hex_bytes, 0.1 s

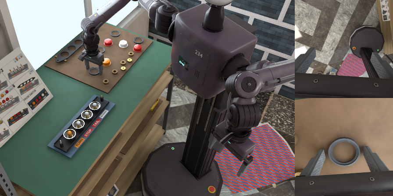R -230 1223 1322, 0 100 0, -88 0 47, 76. L 283 838 533, 0 100 0, -61 0 79, 110. Base. Camera 1247, 4 74 68, 100 -5 0

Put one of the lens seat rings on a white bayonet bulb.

7FC8088048008008004E5800800800800800800000800800800
